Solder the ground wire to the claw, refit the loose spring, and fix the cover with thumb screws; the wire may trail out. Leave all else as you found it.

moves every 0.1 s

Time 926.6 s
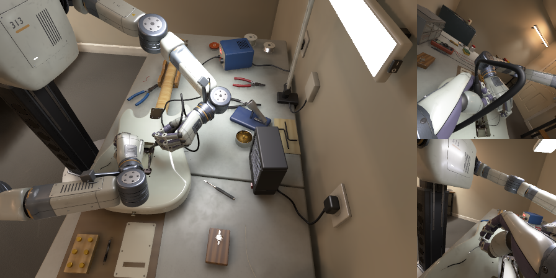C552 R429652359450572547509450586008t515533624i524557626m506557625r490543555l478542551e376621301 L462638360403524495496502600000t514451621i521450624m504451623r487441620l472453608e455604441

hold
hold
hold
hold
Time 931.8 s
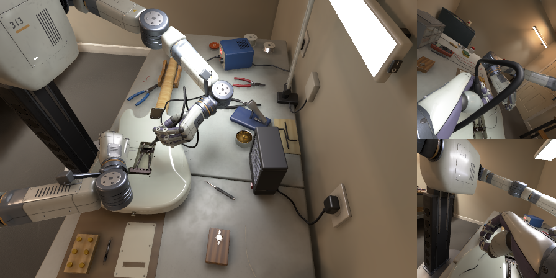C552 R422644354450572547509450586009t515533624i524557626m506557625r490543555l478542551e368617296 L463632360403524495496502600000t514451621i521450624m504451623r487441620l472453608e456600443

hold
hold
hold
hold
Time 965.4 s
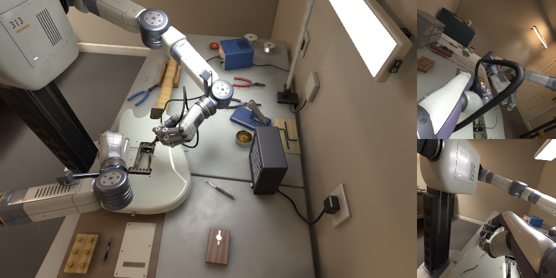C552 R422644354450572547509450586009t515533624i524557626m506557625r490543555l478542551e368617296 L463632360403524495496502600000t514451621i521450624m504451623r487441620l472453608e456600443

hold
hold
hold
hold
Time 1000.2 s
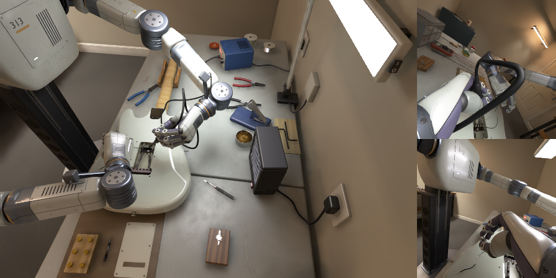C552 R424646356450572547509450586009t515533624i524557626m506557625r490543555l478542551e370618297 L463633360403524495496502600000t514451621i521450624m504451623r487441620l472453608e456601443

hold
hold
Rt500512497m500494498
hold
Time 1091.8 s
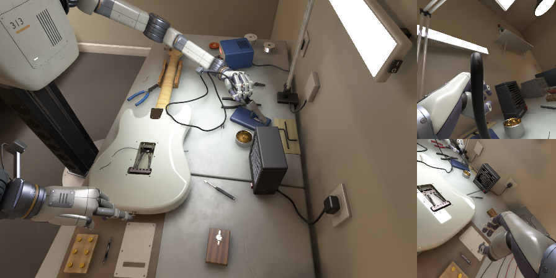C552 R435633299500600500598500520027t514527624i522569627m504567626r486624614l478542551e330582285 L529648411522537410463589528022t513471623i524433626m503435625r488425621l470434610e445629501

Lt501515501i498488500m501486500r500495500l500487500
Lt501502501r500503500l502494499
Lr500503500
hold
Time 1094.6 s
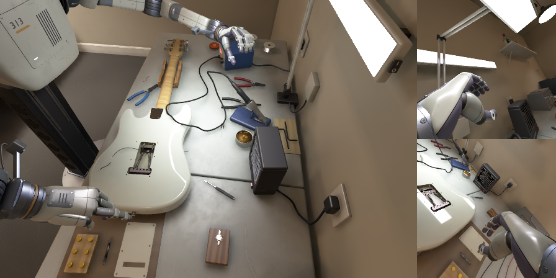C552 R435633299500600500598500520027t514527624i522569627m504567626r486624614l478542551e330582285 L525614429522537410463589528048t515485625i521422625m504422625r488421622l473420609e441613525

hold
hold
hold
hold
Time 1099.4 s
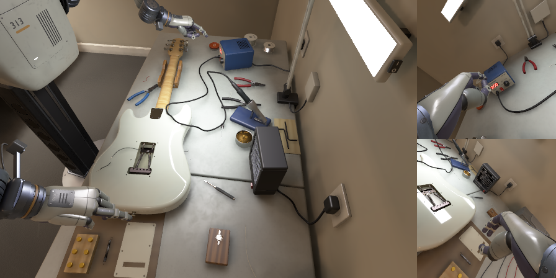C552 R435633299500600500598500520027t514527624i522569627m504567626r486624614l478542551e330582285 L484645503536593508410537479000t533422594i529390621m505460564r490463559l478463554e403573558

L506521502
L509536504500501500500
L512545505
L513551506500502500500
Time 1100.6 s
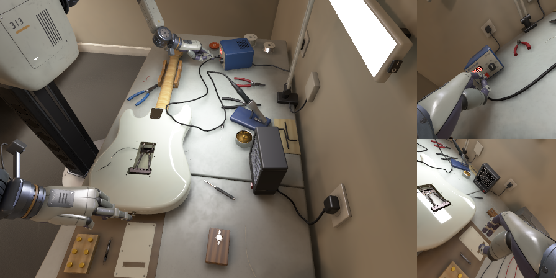C552 R435633299500600500598500520027t514527624i522569627m504567626r486624614l478542551e330582285 L492675507537593507409537481000t533422594i529390621m505460564r490463559l478463554e415589553

L506504500500499500500
L512509501500498500500
L516511501
L516510502500498500500
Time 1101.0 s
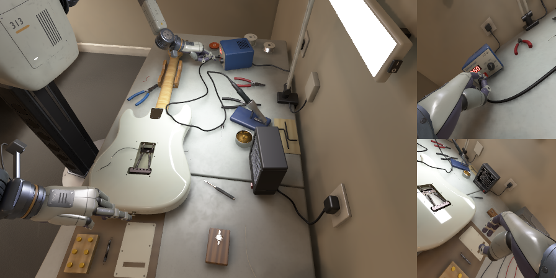C552 R435633299500600500598500520027t514527624i522569627m504567626r486624614l478542551e330582285 L495678507536593508409537480000t533422594i529390621m505460564r490463559l478463554e417592552

L512507501
L509504502
L507501502
L507500502e505498498
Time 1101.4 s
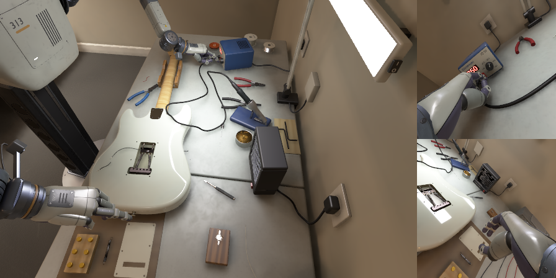C552 R435633299500600500598500520027t514527624i522569627m504567626r486624614l478542551e330582285 L499680507536593508410537479000t533422594i529392622m505460564r490463559l478463554e418594551

L507501502e505498498
L508501502i500496499e504500498
Li500495498
hold
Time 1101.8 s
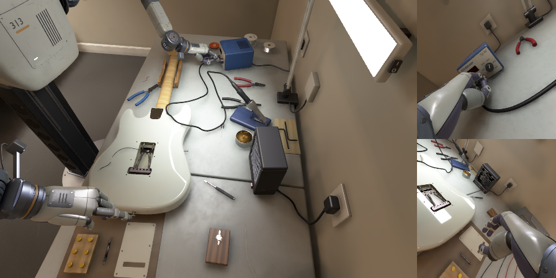C552 R435633299500600500598500520027t514527624i522569627m504567626r486624614l478542551e330583285 L500680508537593508410537479000t533422594i528397623m505460564r490463559l478463554e419594550

hold
L501500501i501490497
L493497499i501489496
L484492497
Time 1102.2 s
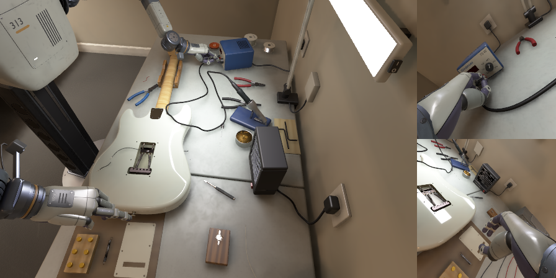C552 R435633299500600500598500520027t514527624i522569627m504567626r486624614l478542551e330583285 L500680507536593508410537479000t533422594i528394623m505460564r490463559l478463554e419594550

L476480494i501490496
L473470494i501497499
L477459494i500503501
L483452496i500505502
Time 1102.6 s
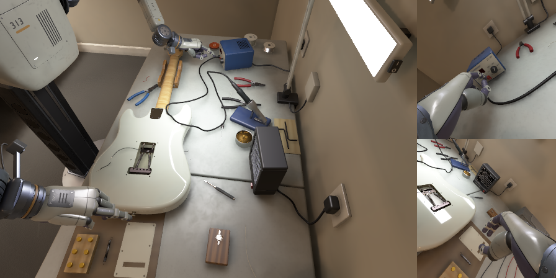C552 R435633299500600500598500520027t514527624i522569627m504567626r486624614l478542551e330583285 L491670506537593508410537479000t533422594i529386620m505460564r490463559l478463554e414587554

L488448497
L489450497
L489453497
L490459497
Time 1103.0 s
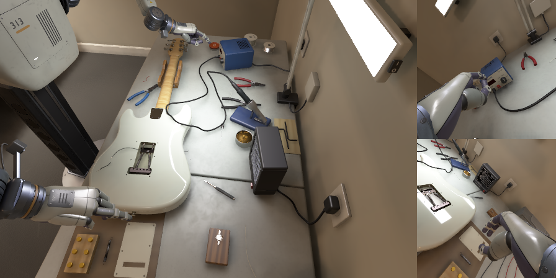C552 R435633299500600500598500520027t514527624i522569627m504567626r486624614l478542551e330583285 L486651504536593508410537479000t533422594i529390621m505460564r490463559l478463554e406577557

L494474499
hold
hold
hold
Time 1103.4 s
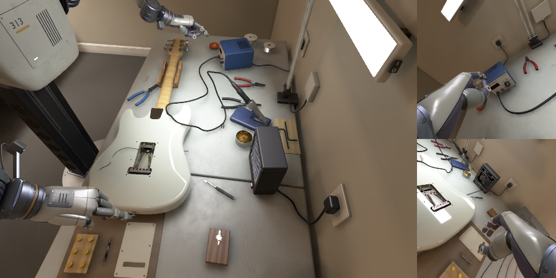C552 R435633299500600500598500520027t514527624i522569627m504567626r486624614l478542551e330583285 L485645504536593508410537479000t533422594i529390621m505460564r490463559l478463554e403573558

L500500500
B501496500
B503484500
B506468500
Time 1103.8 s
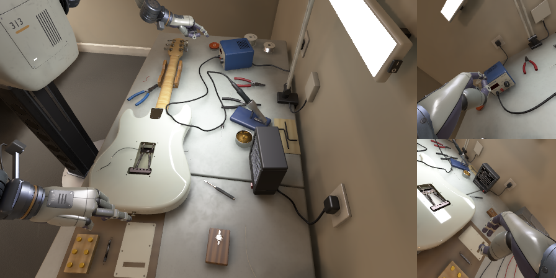C552 R435632298500600500598500520027t514527624i522569627m504567626r486624614l478542551e330583283 L485645503536593508410537479000t533422594i529390621m505460564r490463559l478463554e402573556

L500499497501500500500 B508456500
B508456500
B506466501
L500501503 B503482501
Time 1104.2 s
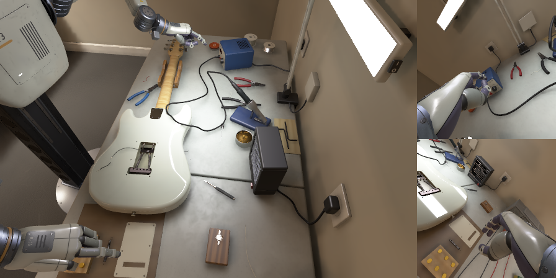C552 R432634279500600501598499520027t514527624i522569627m504567626r486624614l478542551e328583266 L482644484536593509410538479000t533422594i529390621m505460564r490463559l478463554e400573539

hold
hold
hold
hold
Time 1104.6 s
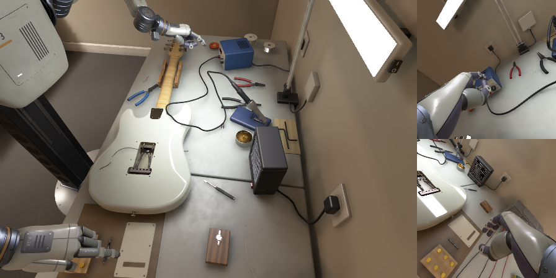C552 R432633280500600500598500520027t514527624i522569627m504567626r486624614l478542551e328583265 L482645485536593508410537479000t533422594i529390621m505460564r490463559l478463554e400573538

hold
hold
hold
Ri499500499
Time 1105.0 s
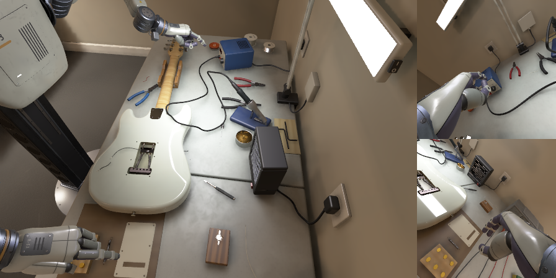C552 R432633279500600500598500520027t514527624i522569627m504567626r486624614l478542551e328583265 L482645485536593509410537479000t533422594i529390621m505460564r490463559l478463554e400573538

Rt500496501i499504500m500497498r500499501
Rt500486503i498516502m500485487r500479507
Rt501473501i496526500m501478470r501442500l500499502
Rt502470499i495526498m502481461r504423466l501497505
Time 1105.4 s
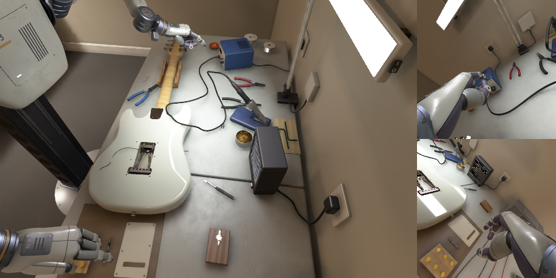C552 R432633279500600500598500520041t514512626i519586628m505551610r486595621l478542551e328583265 L482645485536593509410537479000t533422594i529390621m505460564r490463559l478463554e400573538

Ri496518496m501493469r504446450l500498505
Rt501486497i498511497m501500481r503479456l500499505
Rm500500491l500500505
Rm500500495l500500502
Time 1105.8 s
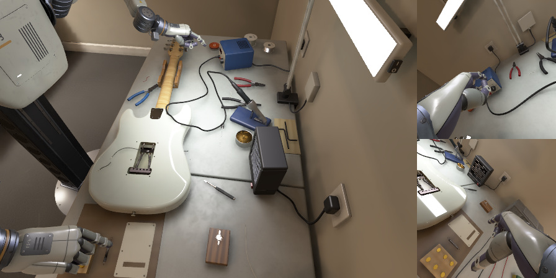C552 R432633279500600500598500520071t515489623i515606624m506544576r490540568l479539558e328583265 L482645485536593509410537479000t533422594i529390621m505460564r490463559l478463554e400573538

R500500500500499500500t500507501i500496501r500500498l500500502
R500501501500492500500t500516501i500488502
R499503502500483500500t500515498i500487501r500500499
R499504503500472500500t500511494i500487495
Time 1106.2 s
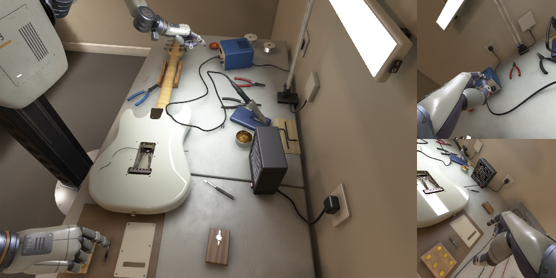C552 R432633280500600500596500530052t515502624i515594626m506544574r490540567l479539560e328583265 L482645485536593509410537479000t533422594i529390621m505460564r490463559l478463554e400573538

R499506504500464500500t500511487i499488489
R499506505500459500500t500510485i500488483
R499506505500457500500t501512489i501490488
R499506504500456500500t501512494i502490494
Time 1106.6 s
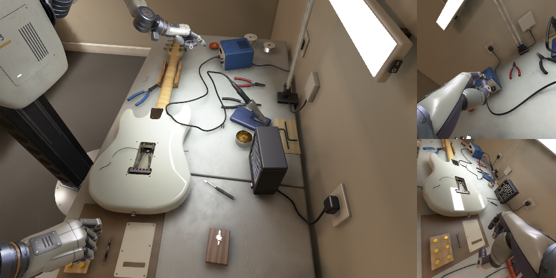C552 R432635281500600500570500571029t516516608i516577609m506544574r490540566l479539560e336586264 L482645485536593509410537479000t533422594i529390621m505460564r490463559l478463554e400573538

R498507505500456500500t501510498i501490499
R498507505500456500500t501510499i501488499
R498507505500456500500t501506500i501490500e537509504
R499508505499456500500i501495500e538505505
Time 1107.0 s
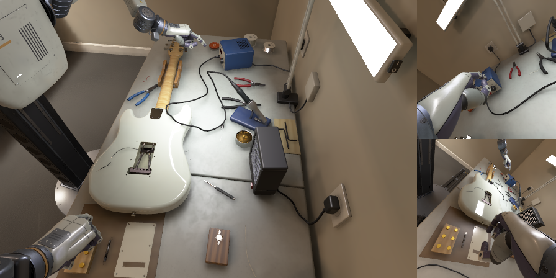C552 R431638283500600500521500598010t517529606i518564608m506544574r490540566l479539560e349591265 L482645485536593509410537479000t533422594i529390621m505460564r490463559l478463554e400573538

R499509505499456500500t500503500i500499500e538506507
R499511505499456500500t499497499i500497499r500500499l500500499e537507508
R498513505500457500500t500498500i500498500r499500500l500499500
R498516505500456500500t500503500r500500501
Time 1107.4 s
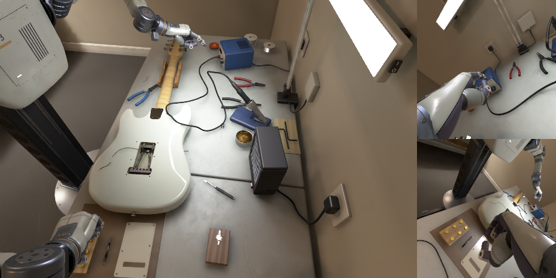C552 R430642285500600500466500594009t517528606i518561608m506544574r490540566l478539559e363594267 L482645485536593509410537479000t533422594i529390621m505460564r490463559l478463554e400574538

R498517505500456500500t500504500r500500501e529499509
R499518506500456500500t500502500e528488508
R498517506499456500500t501501499i501497499r500500499l501501499e527479507
R498518506499457500500t500501500i500499500l501500500e524482507
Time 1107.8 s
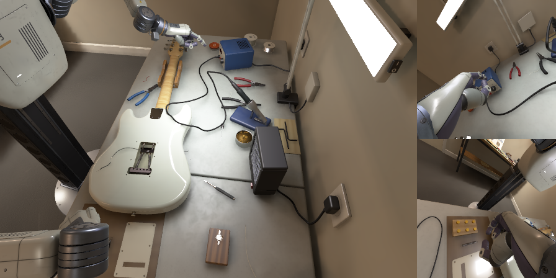C552 R430648287500600500421500561005t517532606i518560608m506544574r490540566l479539560e373591270 L482645485536593509410537479000t533422594i529390621m505460564r490463559l478463554e400573538

R498518505500457500500t500501499i500498499e521483507
R498524504500460500500t500501500i500501500e518491507
R498529504500464500500i500501500
R498533503500476500500t500500501
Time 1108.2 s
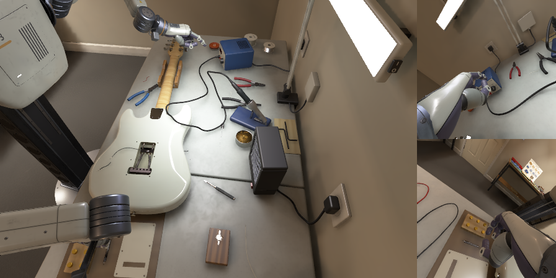C552 R429657289500600500401500513003t518534606i518560608m506544574r490540566l479539560e380587273 L482645485536593509410537479000t533422594i529390621m505460564r490463559l478463554e400573538

R499532501
R500522500500497500500
hold
hold
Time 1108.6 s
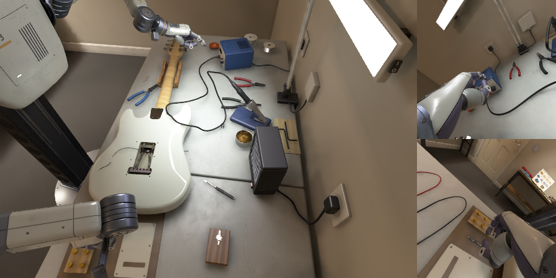C552 R429666289500600500400500502004t518533607i518560608m506544574r490540566l479539560e382591274 L482645485536593509410537479000t533422594i529390621m505460564r490463559l478463554e400573538

hold
hold
R502510502500501500500
R504519503
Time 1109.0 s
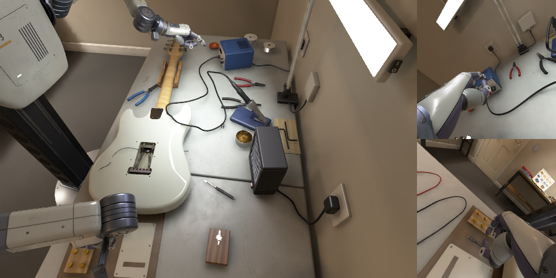C552 R429666289500600500400500502004t518533607i518560608m506544574r490540566l479539560e382591274 L482645485536593509410537479000t533422594i529390621m505460564r490463559l478463554e400573538

R505524504
R504521503
R502517502
R500515501
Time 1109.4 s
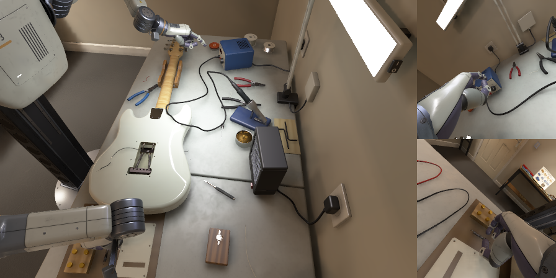C552 R431674290500600500400500503004t518533607i518560608m506544574r490540566l479539560e385595277 L482645485536593509410537479000t533422594i529390621m505460564r490463559l478463554e400573538

R500513500
R500512500
hold
hold
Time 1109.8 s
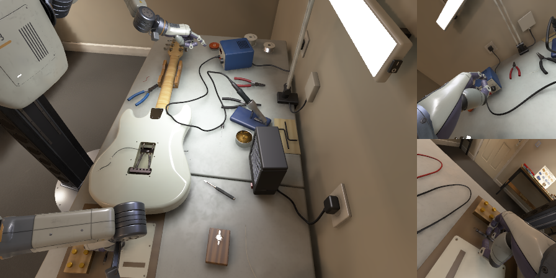C552 R431679290500600500400500503004t518533607i518560608m506544574r490540566l479539560e385597278 L482645485536593509410537479000t533422594i529390621m505460564r490463559l478463554e400573538

hold
hold
R500501500
Re501497500
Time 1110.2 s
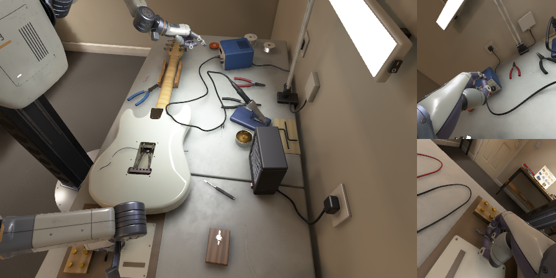C552 R430679290500600500400500503004t518533607i518560608m506544574r490540566l479539560e385597278 L482645485536593509410537479000t533422594i529390621m505460564r490463559l478463554e400573538

hold
R500501500
R500503500
R500505500
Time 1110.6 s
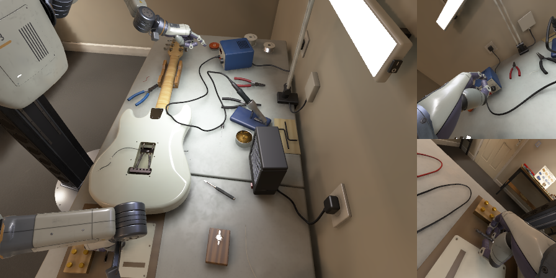C552 R431679290500600500400500503004t518533607i518560608m506544574r490540566l479539560e386597278 L482645485536593509410537479000t533422594i529390621m505460564r490463559l478463554e400573538

R500506500
R500499500
Ri499501501
hold
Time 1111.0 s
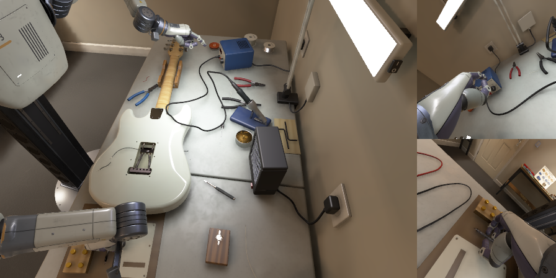C552 R431679290500600500400500503004t518533607i518561608m506544574r490540566l479539560e386597278 L482645485536593509410537479000t533422594i529390621m505460564r490463559l478463554e400573538

hold
hold
R500500500
Rt500505500i501494500
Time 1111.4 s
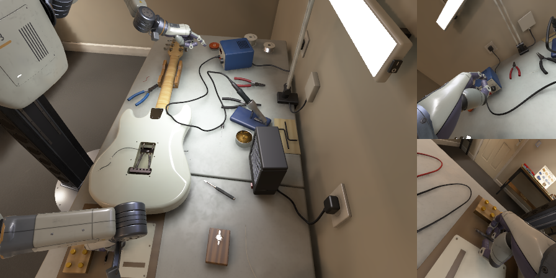C552 R431679290500600500400500503004t518533607i518561608m506544574r490540566l479539560e386597278 L482645485536593509410537479000t533422594i529390621m505460564r490463559l478463554e400573538

hold
Ri501494500
Ri501494499
Rt500497499i500498499
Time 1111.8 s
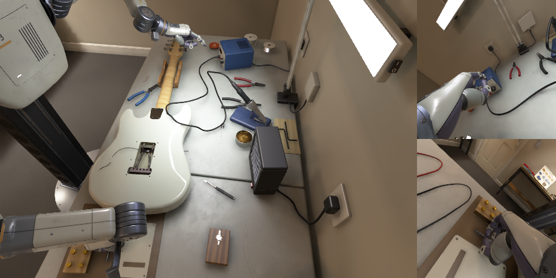C552 R431679290500600500400500503000t518537607i519555609m506544574r490540566l479539560e386597278 L482645485536593509410537479000t533422594i529390621m505460564r490463559l478463554e400573538

Rt500500498i500497497m500500499r500501499l500501499
R500501500t500502497m500500497r500500497l500500497
Ri501496498m500500497
R500502500m500500497r500500497l501500497
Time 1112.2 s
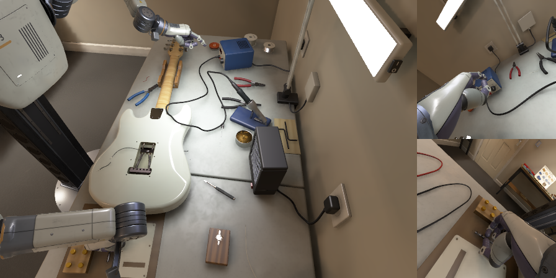C552 R430679290500600500400500503000t517535606i519554607m506544571r490540563l479539557e386597278 L482645485536593509410537479000t533422594i529390621m505460564r490463559l478463554e400573538

Rt501503499m500500497r500500497
R500502500m500500497r500500497l501501498
Rm500500497r500500497l500500498
hold
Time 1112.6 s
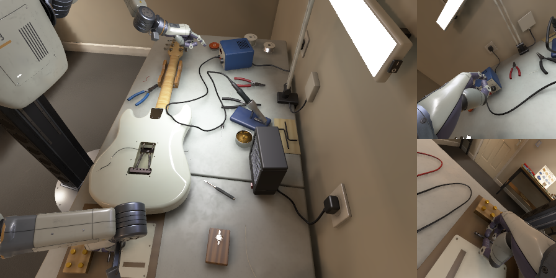C552 R430679290500600500400500503000t518535606i519553607m506544568r490540560l479540554e386597278 L482645485536593509410537479000t533422594i529390621m505460564r490463559l478463554e400573538

Rm500500497r500501498l500501498
hold
hold
Rm500501499r499501499l500501499
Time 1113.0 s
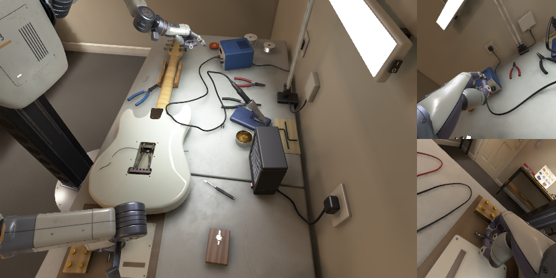C552 R430679290500600500400500503000t518535606i519553607m506544565r490541558l479541553e386597278 L482645485536593509410537479000t533422594i529390621m505460564r490463559l478463554e400573538

hold
hold
hold
hold
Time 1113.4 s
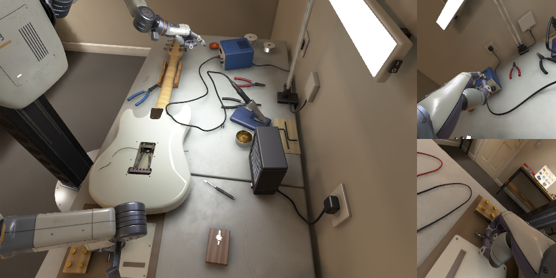C552 R430679290500600500400500503000t518535606i519553607m506545564r490541557l478541552e386597278 L482645485536593509410537479000t533422594i529390621m505460564r490463559l478463554e400573538

hold
R500496500
R500491500
R500483501
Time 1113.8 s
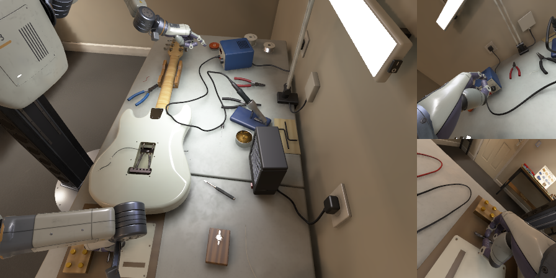C552 R431678290500600500400500503000t518535606i519553607m506545564r490541557l478541552e385597277 L482645485536593509410537479000t533422594i529390621m505460564r490463559l478463554e400573538

R500475503
R501463505
R502453509
R503450517501500500500e499477496
